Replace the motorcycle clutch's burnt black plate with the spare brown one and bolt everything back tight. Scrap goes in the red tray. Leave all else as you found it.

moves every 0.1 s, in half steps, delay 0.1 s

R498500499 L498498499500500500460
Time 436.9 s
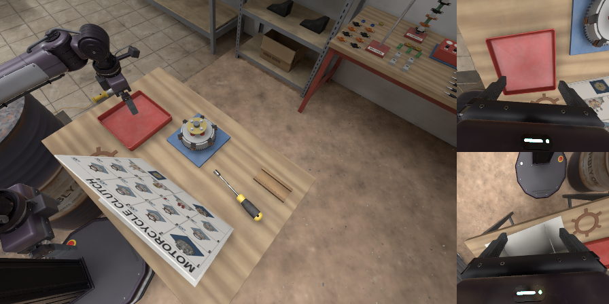C562 R414625268500600500440500580110e380599188 L419642374500600500560500420110e348596320

L494486498504500495460
L489468494511500487460
L482440492519500473500
R497498497 L471410491529500461500
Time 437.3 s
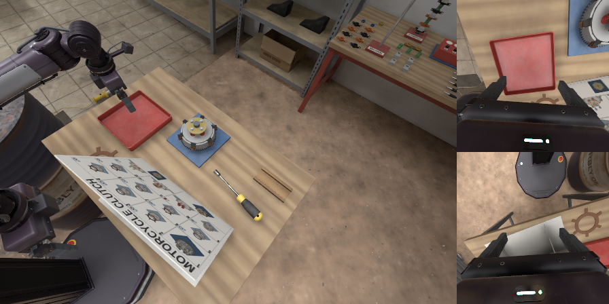C562 R414626268500600500440500580110e380599189 L417637373507600506560500420102e345597317

L466392489534500454465
L466386489534500452500
L468386490536500453500
L467386492536500453500
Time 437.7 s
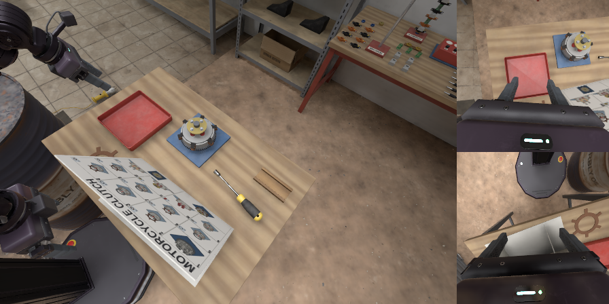C562 R413625267500600500440500580110e380599189 L410613371540587530560500420060e331603303

L471400493530500459500
L477426493522500471500
L489458494512500483500
L496484499
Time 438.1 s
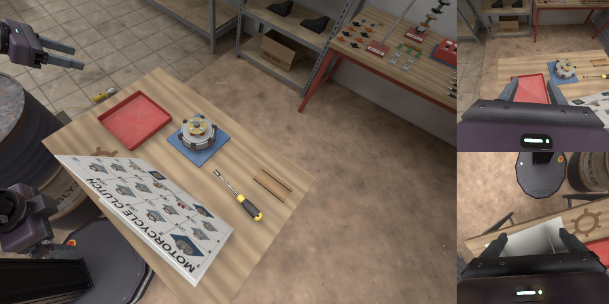C562 R413625268500600500440500580110e380599189 L405594369561565545560500420060e313603295

L500496500
hold
hold
hold
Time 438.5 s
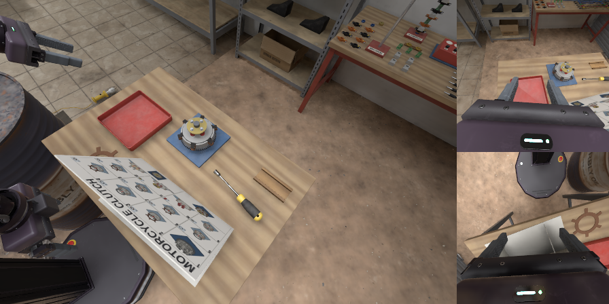C562 R414625268500600500440500580110e380599189 L405594370561565545560500420060e313603295

L495498496
L499498497
hold
hold
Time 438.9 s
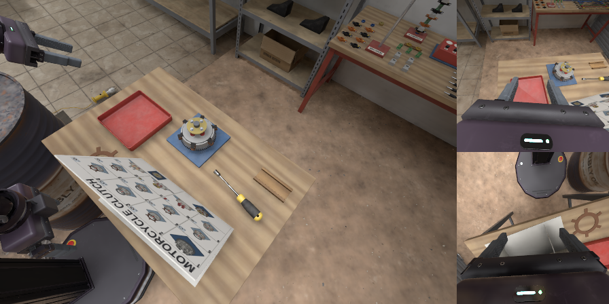C562 R413625268500600500440500580110e380599189 L405594369561565545560500420060e313603295

hold
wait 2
B500498500
B500493500
B501485500
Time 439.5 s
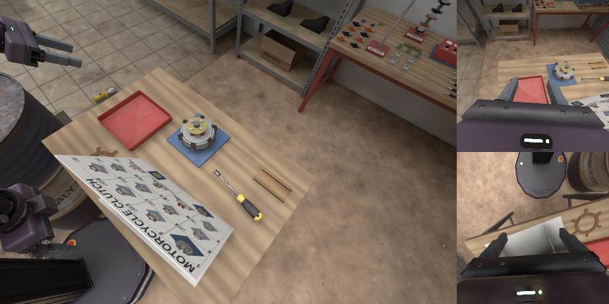C562 R414625268500600500440500580110e380599189 L405594369561565545560500420060e313603295

L502498494 B501477500
B502470500
B502464499
B502458499
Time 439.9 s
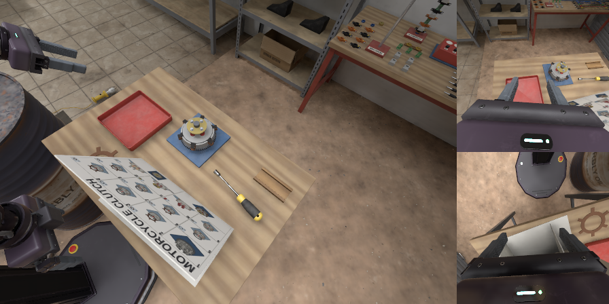C562 R421625259500600500440500580110e388599178 L412594361561565545560500420060e322603285

B502453499
B503448500
B503444500
B503441499
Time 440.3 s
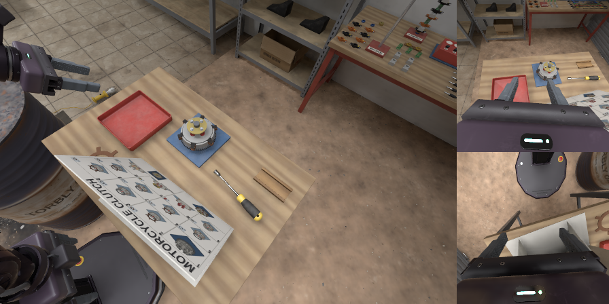C562 R432625245500600500441500580110e399599166 L424594347561565545560500420060e332603272

B503438499
B503437499
B503436499
B503436499
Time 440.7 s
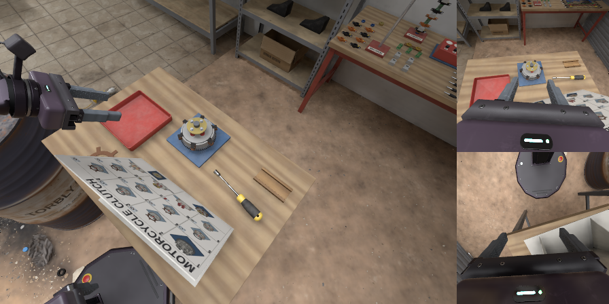C562 R452625221500600500441500581110e420599139 L444594322561565545559500420060e354603246

B503437500
B503439500
B503441499
B503445499
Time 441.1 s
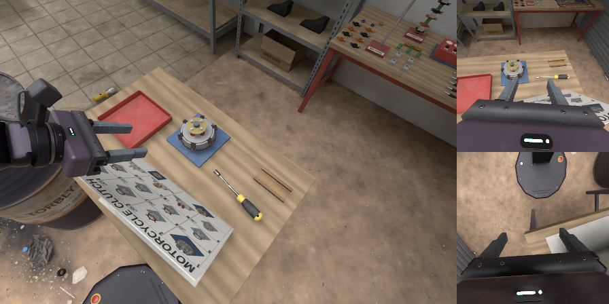C562 R468625201500600500441500581110e433599123 L459594303561565545559500420060e367603229

B503450499
B502455500
B502461500
B502467500
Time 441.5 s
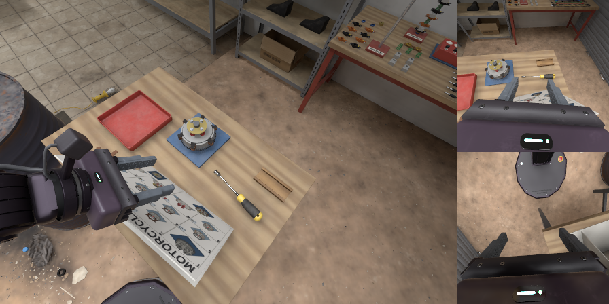C562 R484626182500600500441500581110e450599102 L476594284561565545559500419060e384603209

B501473499
B501480499
B501487500
hold
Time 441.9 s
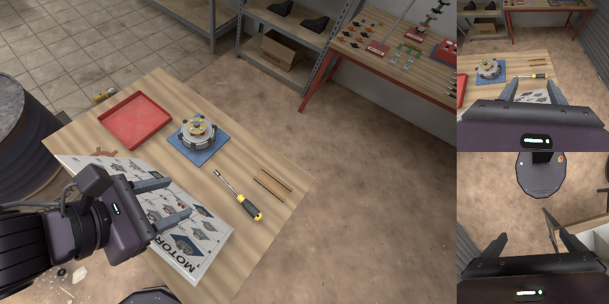C562 R490626173500600500441500581110e456599095 L483594275561565545559500419060e390603201

B500497503
B500495508
B500490514
B500486520
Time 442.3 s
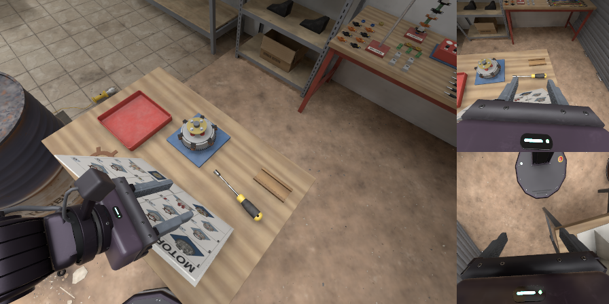C562 R491625174500600500440500580110e459599094 L481594276561565546561499420060e390603199

B500481526
B501477532
B501473537
B501470543
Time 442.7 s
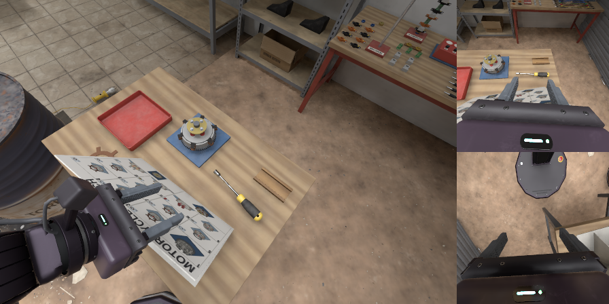C562 R494625173500600500434500575110e466599091 L477594273557565550566500425060e391603192

B501466548
B502462553
B502459557
B503456562
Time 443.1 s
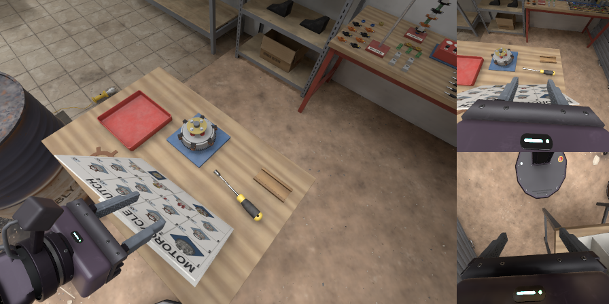C562 R499625173500600500424500565110e484599088 L468594270550565558576499435060e396603177

B503453566
B503451570
B503449572
B504446575
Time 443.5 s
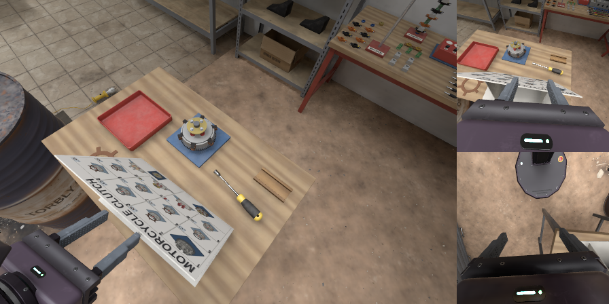C562 R508625173500600500413500549110e509599088 L458594263537565567588500452060e405603157

B504445578
B504443581
B505442582
B505441583
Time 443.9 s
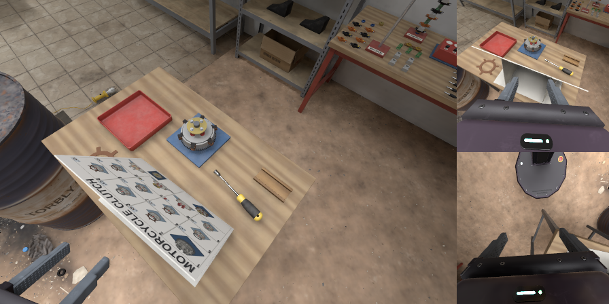C562 R517625176500600500404500526110e539599094 L447594251520565573596500474060e421603136

B505441583
B504440585
B504440585
B505441583
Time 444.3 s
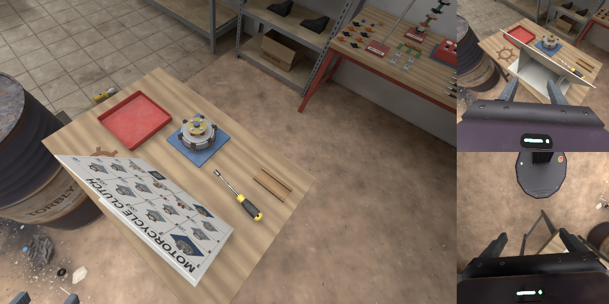C562 R526625183500600500400500498110e574599113 L438594235498565576600500503060e449603116

B505442582
B504443581
B504444579
B504445577
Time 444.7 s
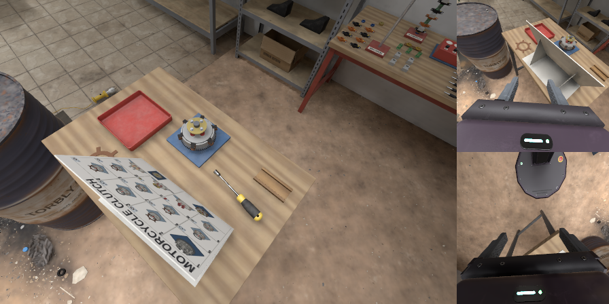C562 R533625191500600500404500473110e597599135 L435594219479565573596500527060e475603106

B504447575
B503450571
B503452568
B503455564
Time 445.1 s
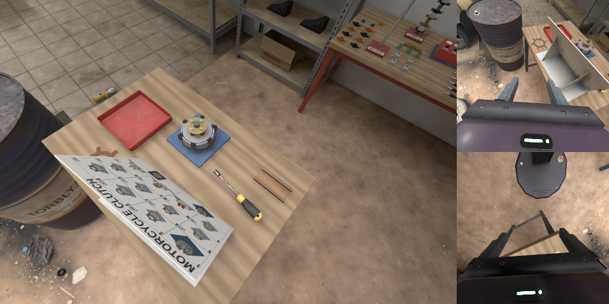C562 R537625200500600500412500452110e611599158 L435594205463565567588500548060e499603104

B502458559
B502461554
B502464550
B501468546
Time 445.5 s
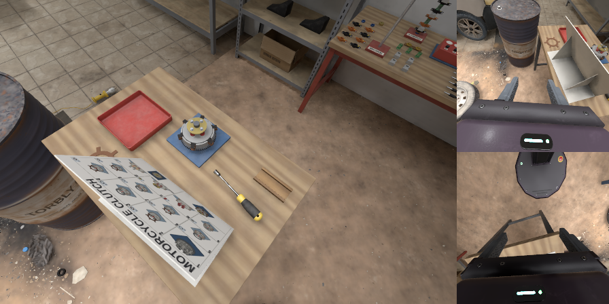C562 R539625207500600500422500437110e619599178 L437594194452565559578500563060e517603105

B501472540
B501476534
B501480528
B500484523
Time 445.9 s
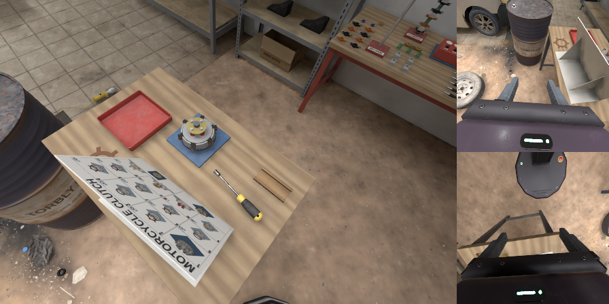C562 R539625211500600500429500429110e622599189 L440594187446565554570500571060e527603107

B500488517
B500492511
B500496505
B500496501
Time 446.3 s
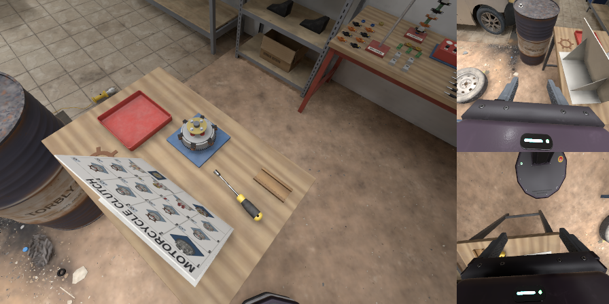C562 R539625213500600500434500425110e623599196 L441594184443565550566500575060e533603109

B500492500
B500485500
B500478500
B500470500
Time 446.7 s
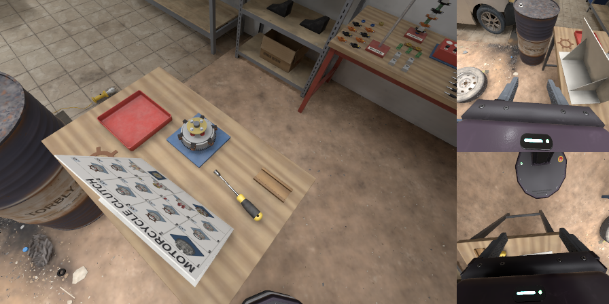C562 R540625215500600500434500425110e625599199 L442594185443565551566499575060e535603112

B500464500
B500459500
B500454500
B500449500
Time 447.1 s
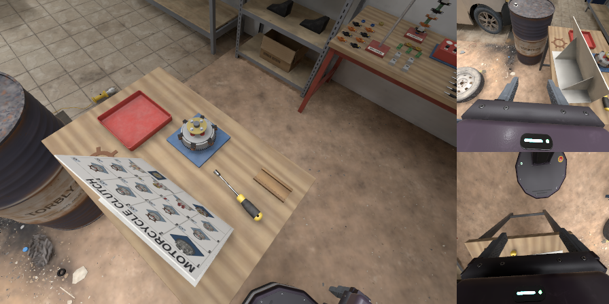C562 R553625229500600500434500425110e639599214 L455594199443565551566500575060e548603127

B500445500
B500442500
B500439500
B500437500
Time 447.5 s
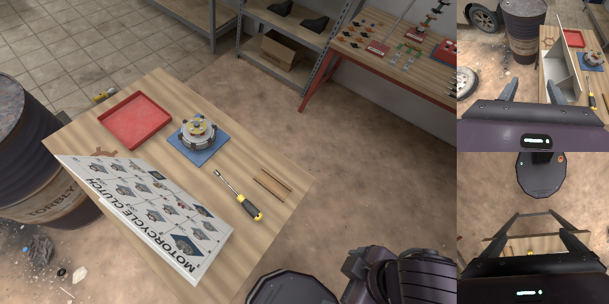C562 R567625245500600500434500425110e651599228 L469594215443565551566500575060e561603141

B500436500
B500436500
B500436499
B500437499
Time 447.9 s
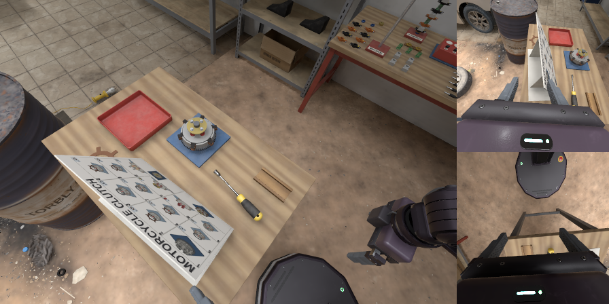C562 R588625269500600500434500425110e675599254 L490594239443565551566500575060e584603167

B500439500
B500442500
B500445500
B500449500
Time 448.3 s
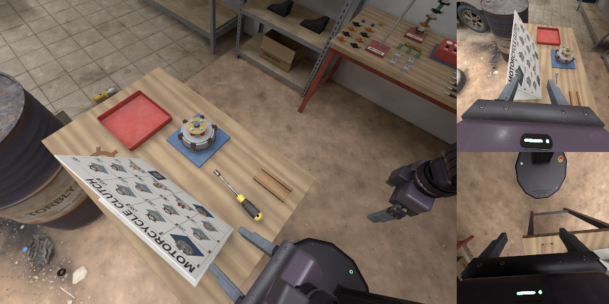C562 R606626289500600500434500425110e692599274 L508594260443565550566500575060e601603187

B500454500
B500459500
B500465500
B500471500
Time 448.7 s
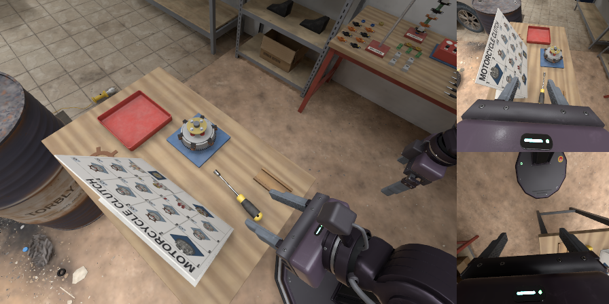C562 R618626302500600500434500425110e702599285 L520594273443565550566500575060e611603198

B500478500
B500485500
B500492500
B500496502
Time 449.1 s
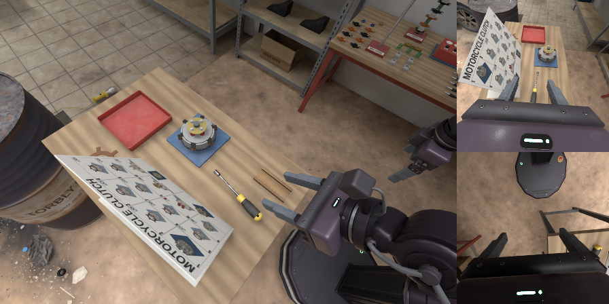C562 R625626310500600500434500425110e709599293 L527594281443565550566500575060e619603206

B500494509
B500487519
B500478529
B501470538
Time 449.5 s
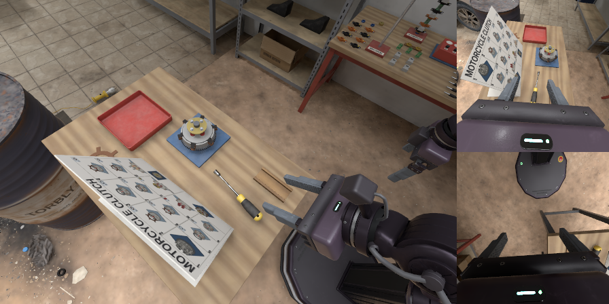C562 R624625310500600500437500423110e710599299 L527594277441565548563499578060e624603208

B502464547
B502458556
B502453563
B503449569
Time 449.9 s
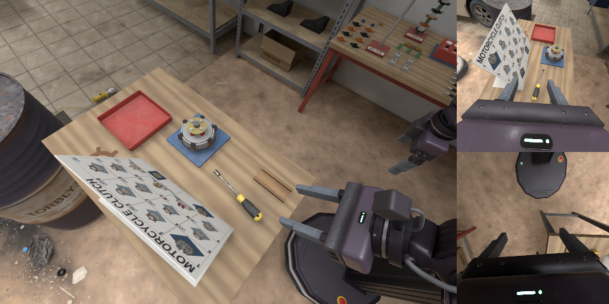C562 R625625317500600500447500415110e711599314 L533594272435565540553500585060e636603213

B504446573
B504443577
B504442578
B505441579
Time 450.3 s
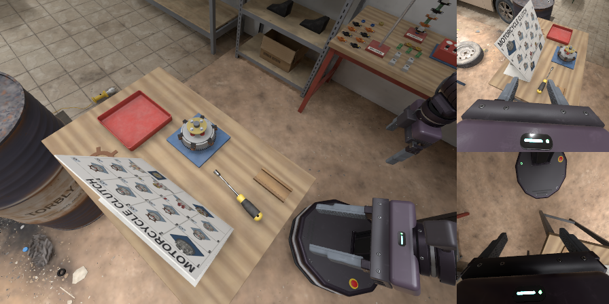C562 R623625326500600500467500406110e707599343 L543594262428565525533500594060e656603228

B505442578
B504444576
B503446572
B503450567
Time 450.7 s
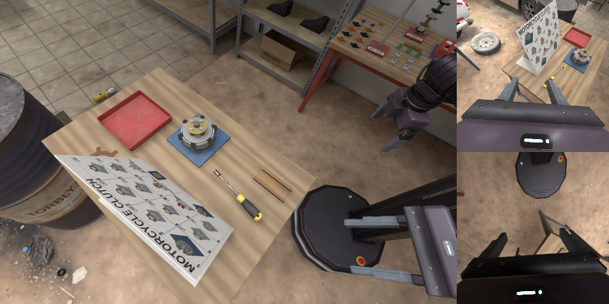C562 R618625337500600500491500400110e696599372 L556594255424565507509500600060e674603249

B503454562
B502460554
B501466546
B501473536
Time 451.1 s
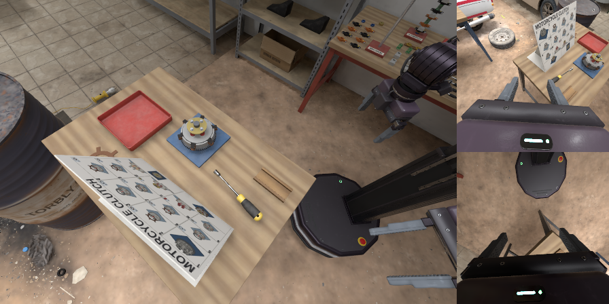C562 R612626344500600500511500401110e680599396 L569594252424565491488500599060e686603271

B501480527
B500488517
hold
hold
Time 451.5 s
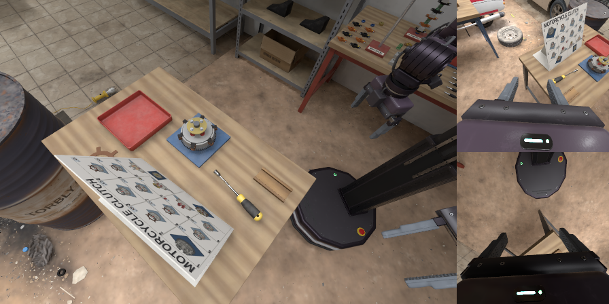C562 R610626346500600500518500402110e675599402 L573594251425565486481500598060e688603277

hold
hold
hold
hold
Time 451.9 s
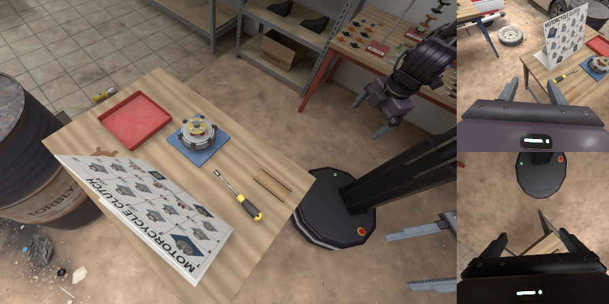C562 R610625345500600500518500402110e675599402 L574594250425565486481500598060e689603277

hold
hold
hold
hold
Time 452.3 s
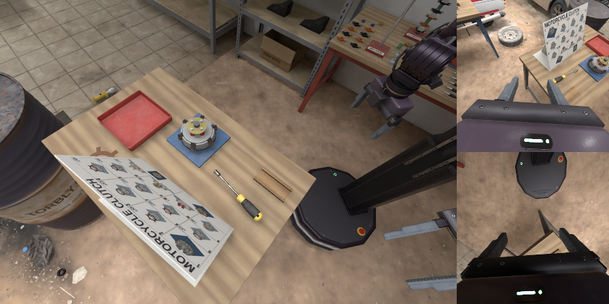C562 R610625346500600500518500402110e675599402 L573594251425565486481500598060e689603277

R499498497499498502500
R491498495499496508500
R481496488498490514500e479500519
R473492481496484520500e469500526
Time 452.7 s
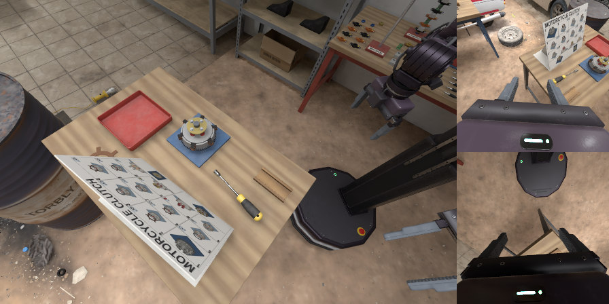C562 R609625345497600500520500402110e674599402 L573594250425565486481500598060e689603277

R464490474496480526500e460496533
R460488466494476532500e453492542
R460488462493472536500e446488550
R463486459492466539500e440482556
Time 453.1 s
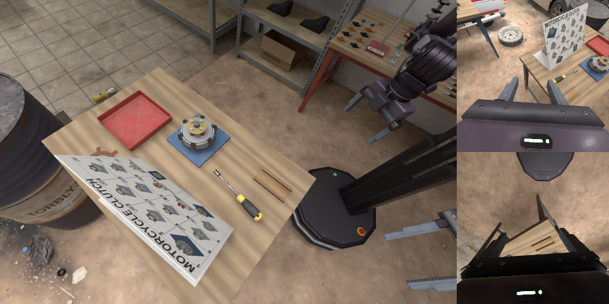C562 R601623339479598495534502406110e665598410 L573594250425565486481500598060e689602277

R467484458492462539500e436472562
R475488460490460537500e434462563
R482492465491458535500
R491498474493456534500e441442567
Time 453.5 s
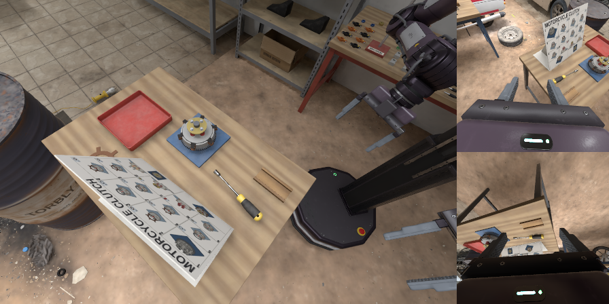C562 R593621329454586478559512420110e647590426 L573594250425565486481500598060e689603277

R500504485493456529500e442428570
R506510500495458523500e453422567
R512516514496462520500e466420561
R516518528495466515500e474414557
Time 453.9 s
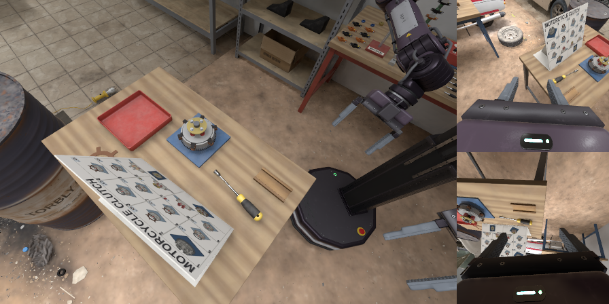C562 R592622327447574459578523442110e636573440 L573594251425565486481500598060e689603277

R517518539497470510500e481410553
R514516547498474506500e491412548
R513512552497478503500e501418536
R513508552497484501500e508424534
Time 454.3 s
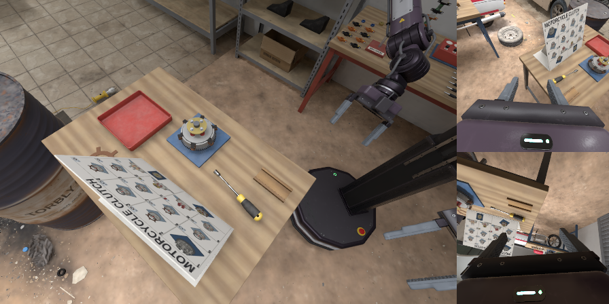C562 R595626335451570447586528458110e634558449 L573594251425565486481500598060e689603277

R511504550497488501500e513436525
R511502545498490499500e519446521
R511498539496494499500e516452516
R509496530496496499500
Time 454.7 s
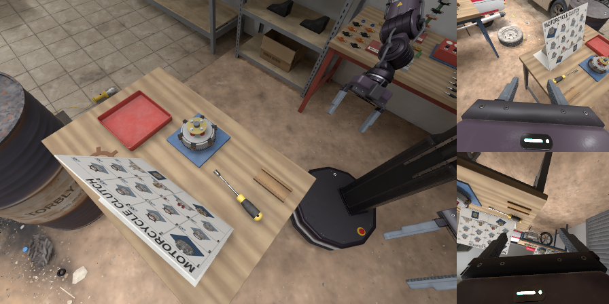C562 R597627348457569441590527467110e637541455 L573594251425565486481500598060e689603277

R506498521
R505500512500498500500
hold
R502498501
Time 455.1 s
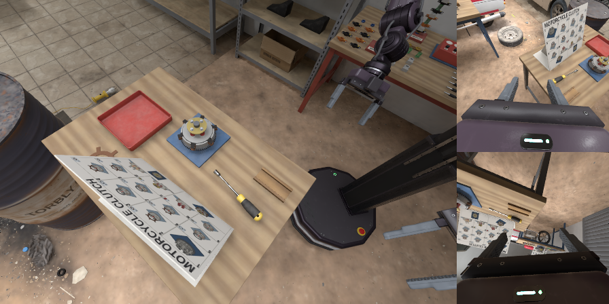C562 R598627352459568439591526468110e639538457 L573594251425565486481500598060e689603277

hold
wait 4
R505498497
hold
R503498497
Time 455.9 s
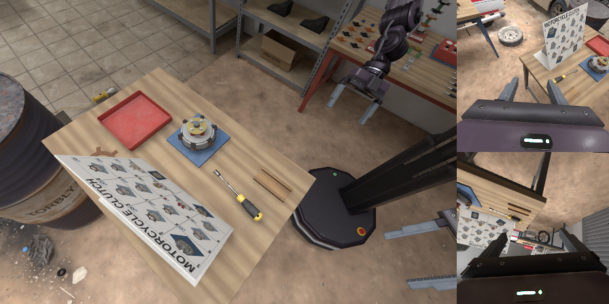C562 R598627352459568439591527468110e639537457 L573594251425565486481500598060e689603277

hold
hold
hold
R504500495499500497500
R508504488497496495500
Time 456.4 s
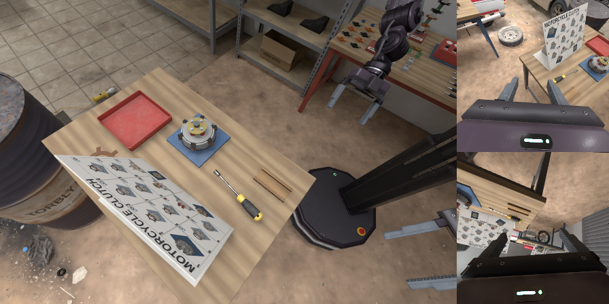C562 R598627351459568439591526468110e639538456 L573594251425565486481500598060e689603277

R513508479499494491500
R518510470500492487500
R522514465501488484500e466518487
R526516466502486482500e459516483
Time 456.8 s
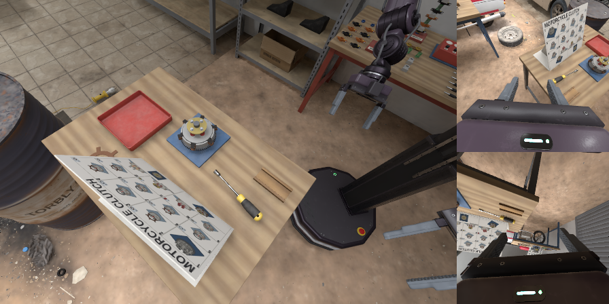C562 R602629346470571436595517474110e635541455 L573594251425565486481500598060e689603277

R524516470507484479500e456516480
R528520478512482476500e453516477
R525520487517482478500e446510472
R516522501523484480500e439502468
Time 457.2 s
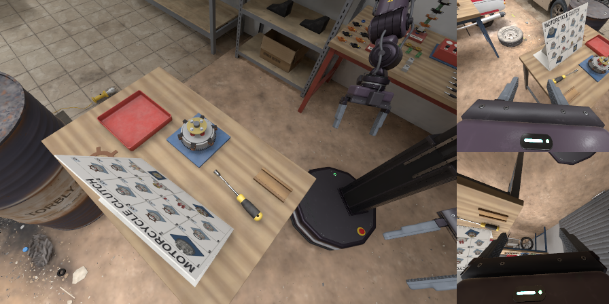C562 R607634341490579440599502487110e625544450 L573594251425565486481500598060e689603277

R507520517529486482500e436494463
R496516532534488486500e437484461
R486508544538490491500e439476460
R475502553542494494500e441470460
